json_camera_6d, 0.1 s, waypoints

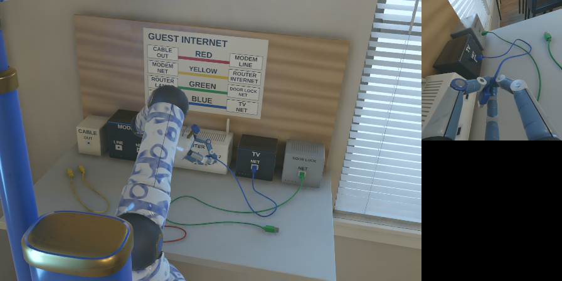R 6 63 1457, 85 44 29, -38 89 -25, 0, tips 0 -8 143, 2 -1 141, -3 3 142. Base. Camera 848, 4 -88 -47
{"arm": {"position": [0.006, 0.063, 1.457], "rotation": [0.370, -0.099, -0.924, -0.377, 0.893, -0.246], "gripper": 0.000, "thumb": [0.000, -0.008, 0.143], "index": [0.002, -0.001, 0.141], "middle": [-0.003, 0.003, 0.142]}, "base": [0.000, 0.000, 0.000]}

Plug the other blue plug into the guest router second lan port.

{"arm": {"position": [0.012, 0.062, 1.468], "rotation": [0.270, -0.270, -0.924, -0.158, 0.935, -0.319], "gripper": 0.021, "thumb": [0.000, 0.010, 0.131], "index": [-0.019, -0.011, 0.123], "middle": [0.019, -0.011, 0.122]}, "base": [0.000, 0.000, 0.000]}
